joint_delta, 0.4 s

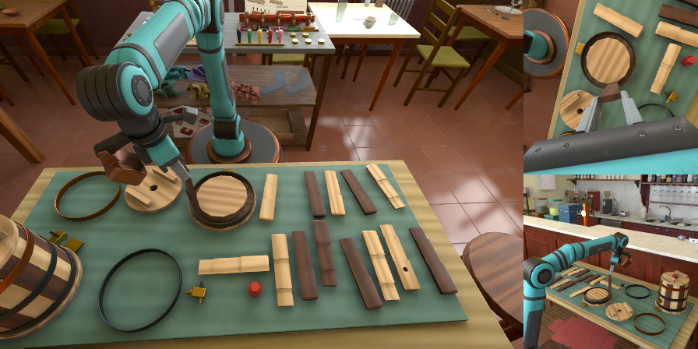R joints -14 10 80 11 99 52, 698 195 224, -19 14 -97, 61 79 -1, 36. Base. Camera 1002 485 661, -62 -18 -76, -32 95 3

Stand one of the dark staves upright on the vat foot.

R500500514500487498490 B500500500
